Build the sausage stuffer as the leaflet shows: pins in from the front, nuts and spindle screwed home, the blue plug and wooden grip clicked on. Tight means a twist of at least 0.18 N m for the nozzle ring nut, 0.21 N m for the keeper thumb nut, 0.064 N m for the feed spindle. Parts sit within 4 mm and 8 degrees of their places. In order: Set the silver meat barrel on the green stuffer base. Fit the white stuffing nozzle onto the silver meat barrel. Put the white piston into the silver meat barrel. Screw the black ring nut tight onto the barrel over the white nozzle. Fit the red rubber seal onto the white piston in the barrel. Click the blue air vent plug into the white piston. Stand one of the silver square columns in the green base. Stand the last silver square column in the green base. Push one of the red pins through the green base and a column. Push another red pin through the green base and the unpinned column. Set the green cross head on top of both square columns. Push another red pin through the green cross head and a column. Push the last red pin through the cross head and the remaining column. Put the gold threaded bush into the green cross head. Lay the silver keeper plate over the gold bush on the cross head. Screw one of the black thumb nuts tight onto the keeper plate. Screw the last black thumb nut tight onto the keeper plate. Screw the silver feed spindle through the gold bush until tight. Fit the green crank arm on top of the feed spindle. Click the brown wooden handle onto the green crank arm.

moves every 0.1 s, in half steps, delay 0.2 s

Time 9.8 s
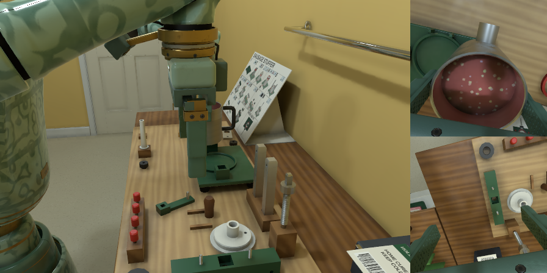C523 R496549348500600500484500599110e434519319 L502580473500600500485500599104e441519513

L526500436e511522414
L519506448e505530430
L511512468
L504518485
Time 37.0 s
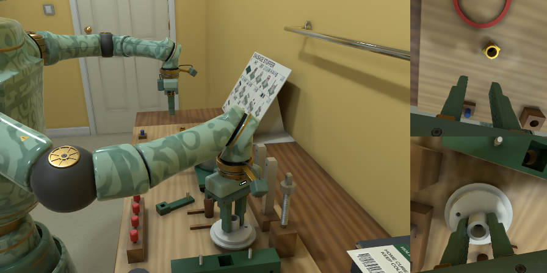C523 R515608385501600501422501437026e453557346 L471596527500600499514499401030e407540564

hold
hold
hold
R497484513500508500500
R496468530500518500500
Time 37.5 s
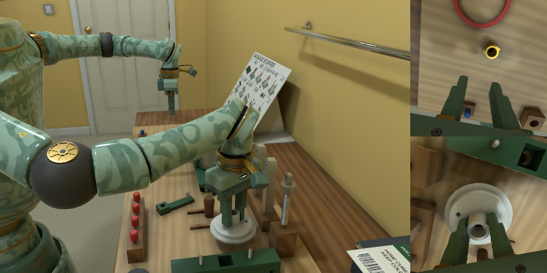C523 R515606385501600501422501437026e453556346 L471596527500600499514499401030e407540564

R494446552500530500500
R491430568500542500500
R491420578500548500500
R490418582500550500500
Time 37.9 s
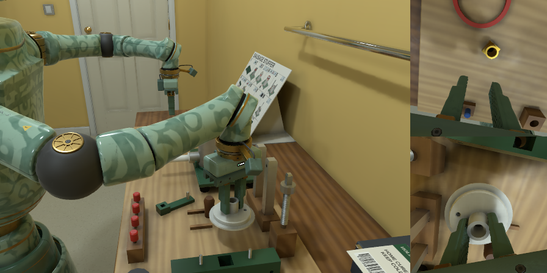C523 R514600391501600501414501448026e456552348 L471596527500600499514499401030e407540564

R490418582500550500500
R490422582500550500500
R491432588500554500500
R490448592500558500500
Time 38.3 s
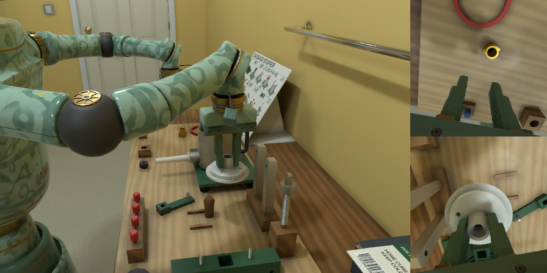C523 R512581411501600500401501488026e462536362 L471596527500600499514499401030e407540564

R488464598500560500500
R488476604501564498500
R487490608501566498500
R487498608501568498500
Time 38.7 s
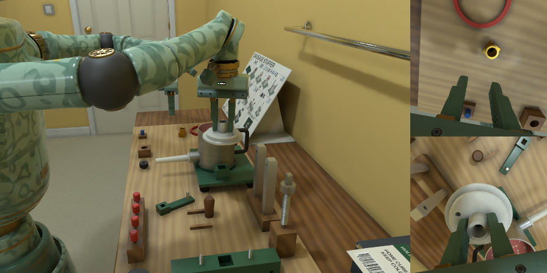C523 R510571432500600500405500531026e463527381 L471596527500600499514499401030e407540564

R488506594501558498500
R491514575501546498500
R495522547501530498500
R497526523501516498500
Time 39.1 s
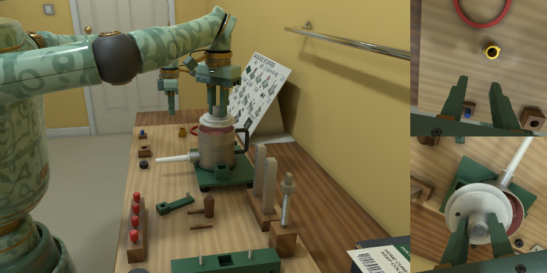C523 R508571453500600500429500571026e458525403 L471596527500600499514499401030e407540564

R501524506
R500514500
R498506499
hold
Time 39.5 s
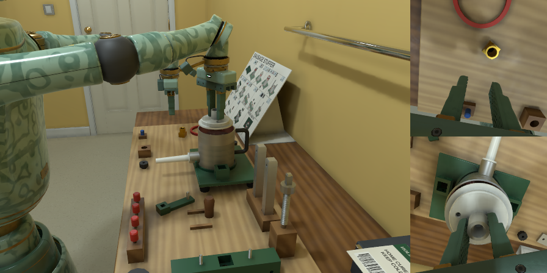C523 R508576458501600500437501578026e457527407 L471596527500600499514499401030e407540564

hold
hold
R498500499500500500504
R501502498
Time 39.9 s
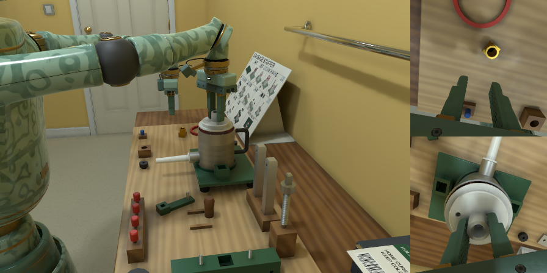C523 R508577458501600500437500578026e458528406 L471596527500600499514499401030e407540564

R501506498
R498508499
R498508499
R498508499
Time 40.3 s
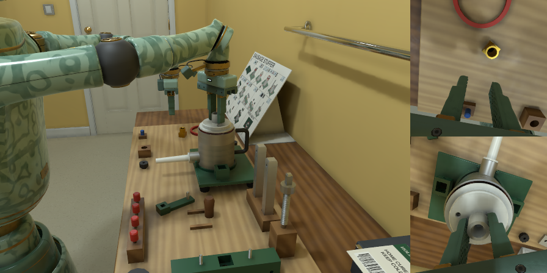C523 R508579458501600500437500578026e458529406 L471596527500600499514499401030e407540564

R497512500
R500516500
R500518500
R497518500
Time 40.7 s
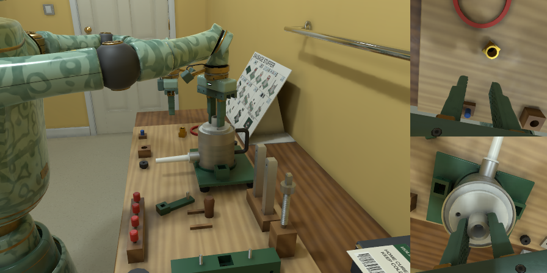C523 R508582458501600500437500578026e458531406 L471596527500600499514499401030e407540564

R498516499
R498514499
R498510499
hold
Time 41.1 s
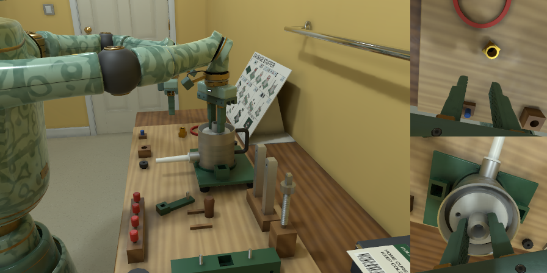C523 R508586458501600500437500578026e458533406 L471596527500600499514499401030e407540564

hold
R500500500500500500512
hold
hold
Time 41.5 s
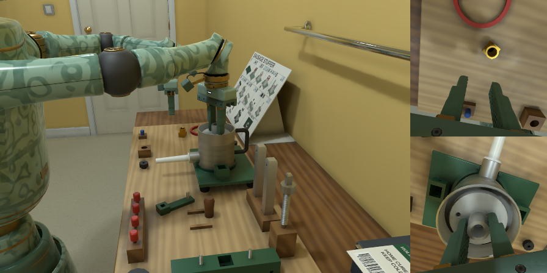C523 R508586458501600500437500578038e458533406 L471596527500600499514499401030e407540564

hold
R497492500
R498482499
R498464499
R498446496
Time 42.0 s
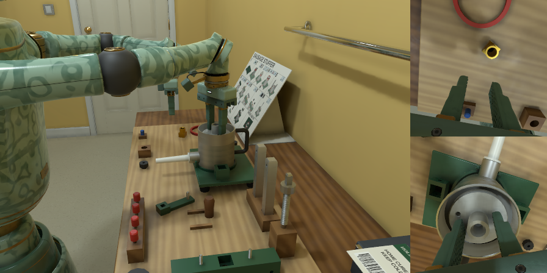C523 R508585458501600500437500578038e458532405 L471596527500600499514499401030e407540564

R493448484503500497528
R483468461505500494500e526474408
R475492436509500492500
R466512415512500489500
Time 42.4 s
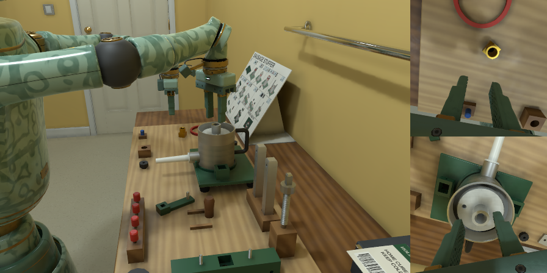C523 R507575454504600502437501578066e461527396 L471596527500600499514499401030e407540564

R460526403513500487500
R456532395513500487500
R455532394514500486500
R453532393514500486500
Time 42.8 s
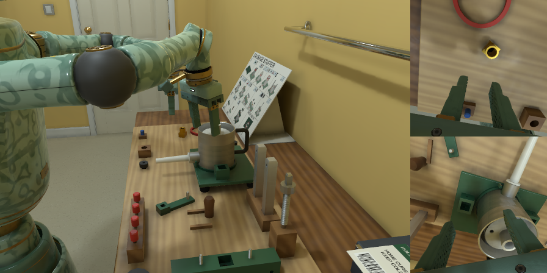C523 R499579435514598511437500578066e462529363 L471596527500600499514499401030e407540564

R455532394514500486500
R456532392513500484500
R455532394513498484500
R453532393513498484500
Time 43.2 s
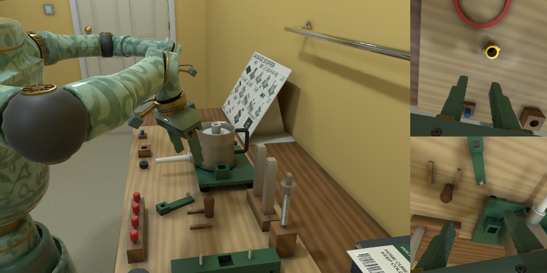C523 R489586412527594521437500578066e449537333 L471596527500600499514499401030e407540564

R453532393514500486500
R455530394515500484500
R456530395514500483500
R456530395513500484500
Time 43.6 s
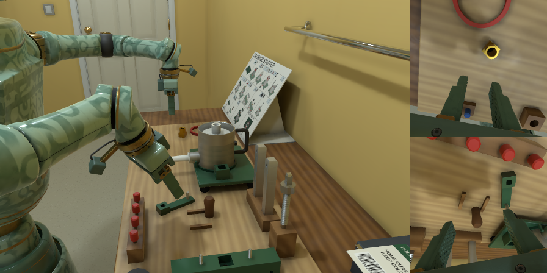C523 R479593389538587531437500578066e423541309 L471596527500600499514499401030e407540564

R456528395513500484500
R456528392514500483500
R458528399514500486500
R465528413513498487500e419464499
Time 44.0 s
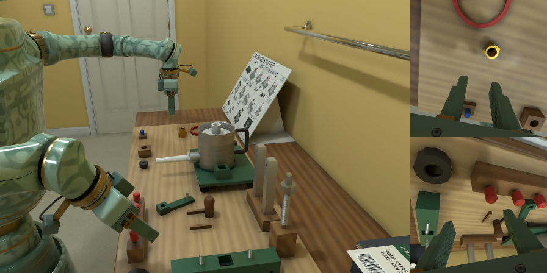C523 R469600366548578539437501578066e392532299 L471596527500600499514499401030e407540564

R477526433510500488500e448480501
R495526462505500491500
R506524487501500496500
R509518502501500498500
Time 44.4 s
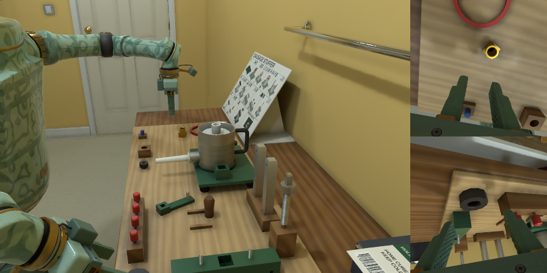C523 R464606352555571544437500578066e380527300 L470596527500600499514499401030e407540564

R505512507
R502504504
hold
hold
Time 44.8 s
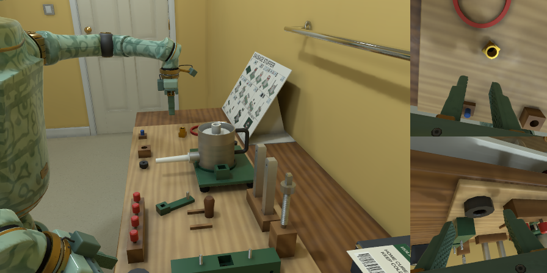C523 R466609352555570545437500578066e383529299 L471596527500600499514499401030e407540563

R510512510
R520524519
R522528520
R517524517
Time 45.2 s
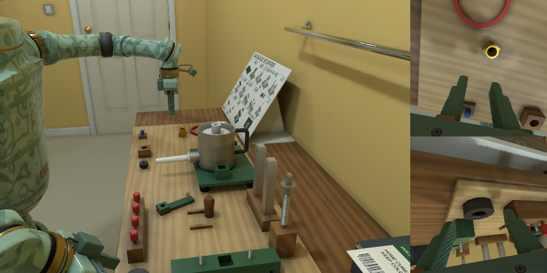C523 R468611354555570545437500577066e387531299 L470596527500600499514499401030e407540564

R514516511
R508508506
R503504503
hold
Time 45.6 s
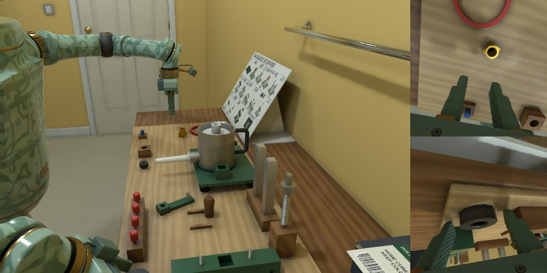C523 R471615357555570545437500578066e392535299 L471596527500600499514499401030e407540563

hold
R500498500500500500460
R500498500500500500460
R498500499500500500460
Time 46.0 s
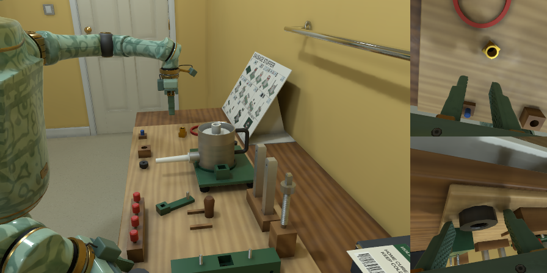C523 R472616357555570545437500578054e392535299 L471596527500600499514499401030e407540564

R498500499500500500490
R498498499498500499490
R500488500498500499490
R499476502500500500500
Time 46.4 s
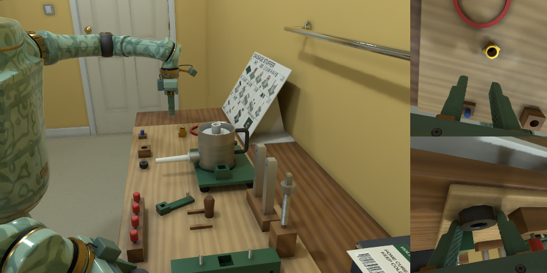C523 R471616357555570545437501577046e392535299 L471596527500600499514499401030e407540564

R499470502
R499470502
R500478500
R500486500
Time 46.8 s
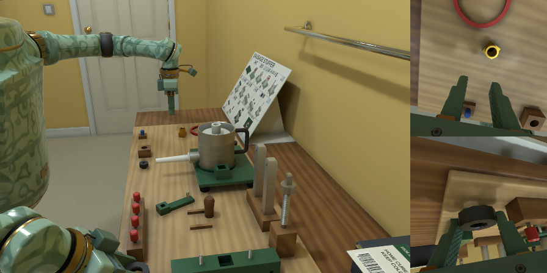C523 R471610357555570544437501578046e390533299 L471596527500600499514499401030e407540563

R500492500
hold
hold
R498484499
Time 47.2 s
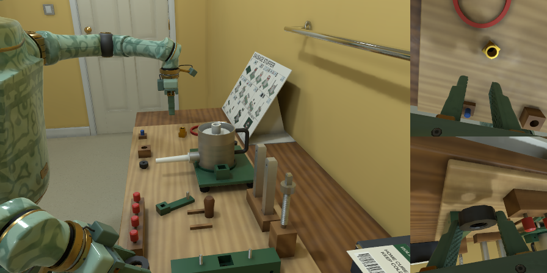C523 R471608357555570545437501577046e389532299 L471596527500600499514499401030e407540563

R499464502
R499442504497498500500
R497428510494492501500
R493436525484482500500
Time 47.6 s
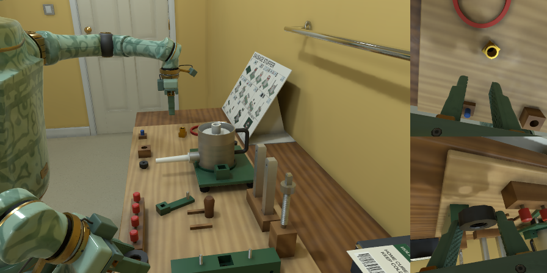C523 R471601357555571544436501577046e386530299 L471596527500600499514499401030e407540563

R490454538473474499500
R486478553463462498500 L500500500
R482494563454454499500
R481502567450450498500
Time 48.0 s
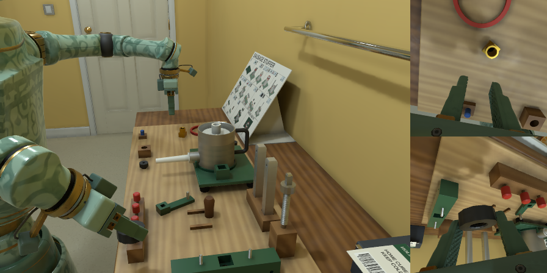C523 R469591365547579540423515562046e389529299 L471596527500600499514499401030e407540563

R482502570446446497500
R483504569446448497500
R483502569446448497500e637540557
R483502569447448498500
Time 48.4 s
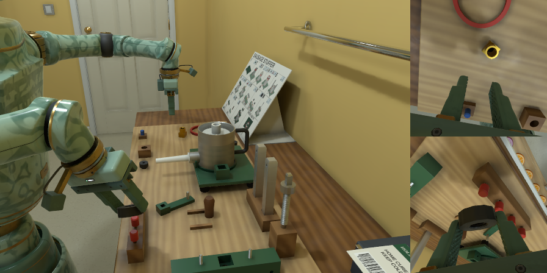C523 R465592380536591522407532518046e412539304 L471596527500600500514499401030e407540563

R484500567446446497500
R484500567444446499500
R484500567446448500500
R486498568447448498500
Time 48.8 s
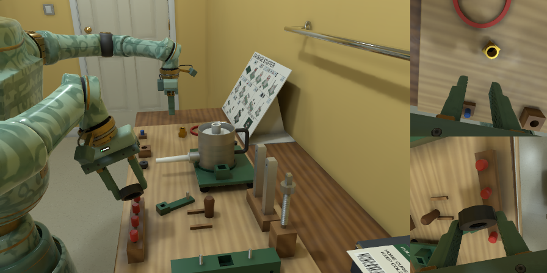C523 R462592395533594498411530467046e441543324 L471596527500600500514499401030e407540563

R487496567447448496500
R487496567446448497500
R489496568447448498500
R489494571447448498500
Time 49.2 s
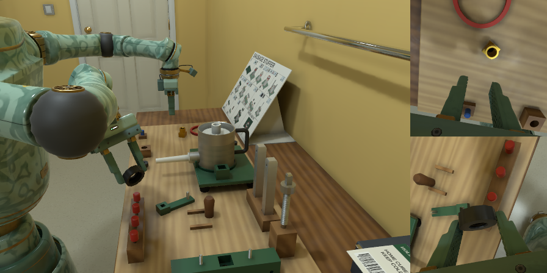C523 R460592409540588474432509427046e460534356 L471596527500600500514499401030e407540563

R489494571450448498500e500448652
R489492574450446498500e483446648
R489492574450448498500e467456643
R488492575447448498500e457470632
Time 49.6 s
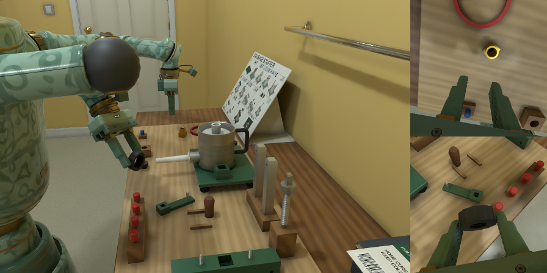C523 R458591425554574460466476409046e461523389 L471596527500600499514499401030e407540563

R489494574450448498500
R490502569454452499500
R492514561460458499500
R493534543473468499500
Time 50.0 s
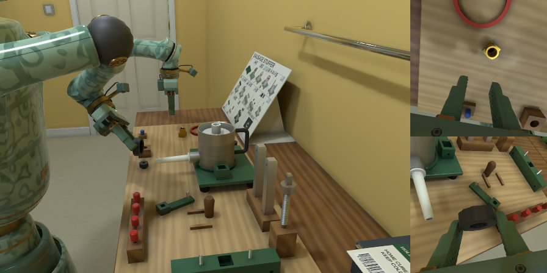C523 R456590441570557458498441419046e452520414 L471596527500600499514499401030e407540564

R496552527483480499500
R501562514492490501500e498570512
R508560506e508570493
R517544501e511554483
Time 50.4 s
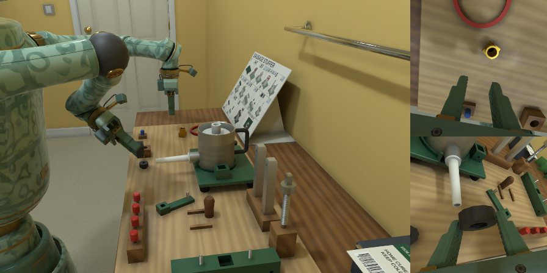C523 R456600448577550461510429431046e449531422 L471596527500600499514499401030e407540564

R524524502e512536479
R524508502
R517502501
hold
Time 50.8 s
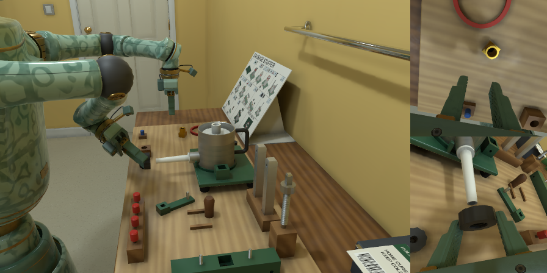C523 R460606449577550461511429430046e451539420 L471596527500600499514499401030e407540563

hold
hold
R500500503500500500504
R502502504
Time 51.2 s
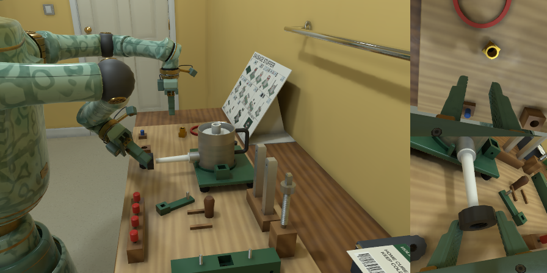C523 R462606449577550461511430430046e452540418 L471596527500600499514499401030e407540563

R506502502
R509500502
R510498500
R512498502
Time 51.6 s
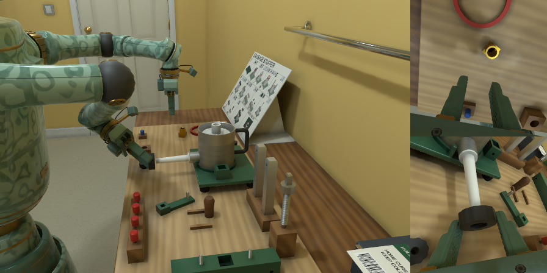C523 R463607450577551461511429430046e452542418 L471596527500600499514499401030e407540563

R516498503
R523498503500498497500
R529498505e506506489
R532498505e507508485
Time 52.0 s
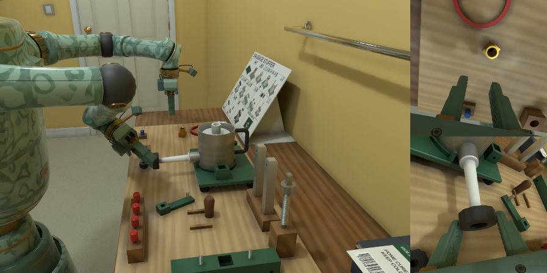C523 R467607450578550462511429430046e453543416 L471596527500600499514499401030e407540563

R533498504e508512483
R533498504e506508487
R533498506e505502491
R533498506
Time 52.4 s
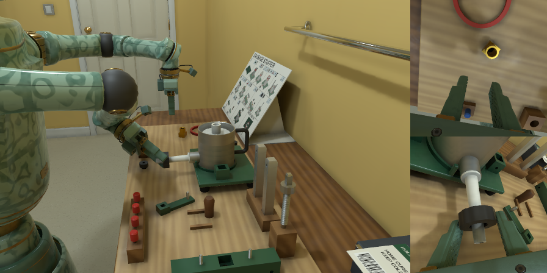C523 R474607451578550462511429430046e454545413 L471596527500600499514499401030e407540564

R532498505
R532498505
R532498505
R530498504
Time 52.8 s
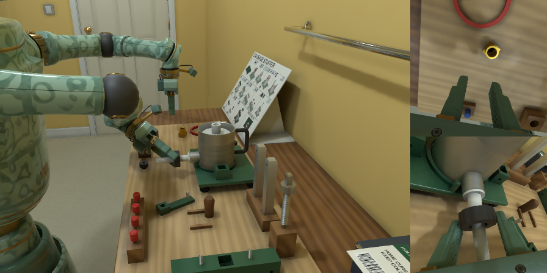C523 R482606452578550462511429430046e455548410 L471596527500600499514499401030e407540564

R522498505
R513498503
R509498502
R509500502
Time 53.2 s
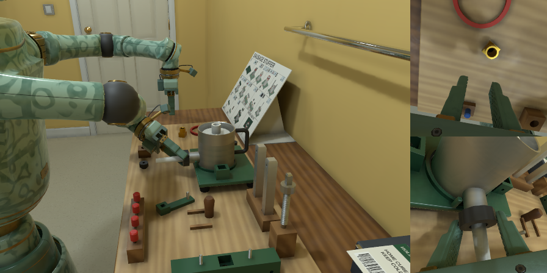C523 R487606453578550462511429430046e455550409 L471596527500600499514499401030e407540564

hold
R501500498
hold
hold
R500500500515500504506
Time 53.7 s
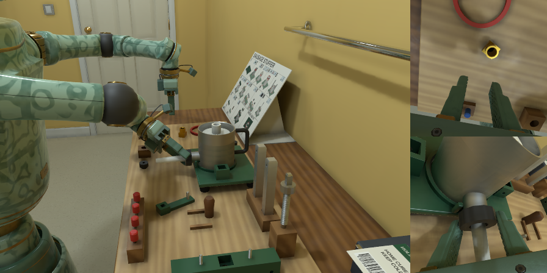C523 R488606454578550462511429430046e455551409 L471596527500600499514499401030e407540564

R500502500533500506500
R500502503556500510500
R500504503574500514500
R499504504585500515500
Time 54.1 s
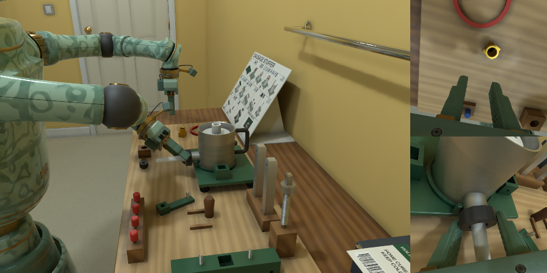C523 R488606454576560475513448415046e458551400 L471596527500600499514499401030e407540563

R499502504588500515500
R499502504587500514500
R499500504585500515500
R499500504587500516500
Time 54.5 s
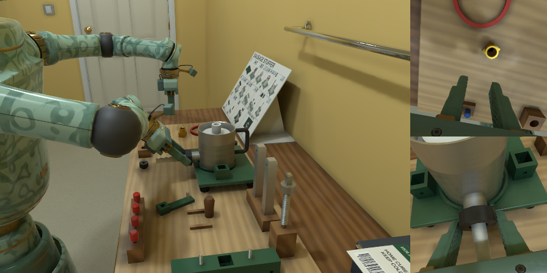C523 R488606455570569519516511402046e460556374 L471596527500600499514499401030e407540564

R499498504589500518500
R499496504585500515500
R501496506581502514500
R500496503565500512500
